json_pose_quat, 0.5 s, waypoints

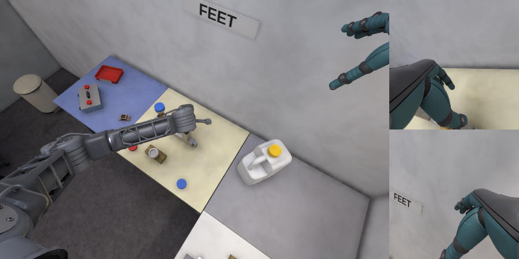R 618 -43 1416, 21 49 -84, 91 22 36, 96, tips 15 -12 123, 21 106 124, 4 106 125, -13 107 122. L 567 284 931, 6 -7 -100, -77 -64 0, 38, tips 15 -10 124, 15 -82 125, 6 -44 74, -10 -40 66. Camera 214 35 1675, 39 25 -89, 55 -84 0
{"right": {"position": [0.618, -0.043, 1.416], "rotation": [0.058, -0.560, -0.780, -0.273], "gripper": 0.096, "thumb": [0.015, -0.012, 0.123], "index": [0.021, 0.106, 0.124], "middle": [0.004, 0.106, 0.125], "ring": [-0.013, 0.107, 0.122]}, "left": {"position": [0.567, 0.284, 0.931], "rotation": [0.018, 0.906, -0.422, 0.043], "gripper": 0.038, "thumb": [0.015, -0.010, 0.124], "index": [0.015, -0.082, 0.125], "middle": [0.006, -0.044, 0.074], "ring": [-0.010, -0.040, 0.066]}}

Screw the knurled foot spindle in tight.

{"right": {"position": [0.618, -0.043, 1.415]}, "left": {"position": [0.528, 0.289, 0.931], "rotation": [0.040, 0.903, -0.419, 0.088], "gripper": 0.041, "thumb": [0.015, -0.008, 0.125], "index": [0.015, -0.085, 0.126], "middle": [0.007, -0.043, 0.073], "ring": [-0.010, -0.040, 0.067]}}
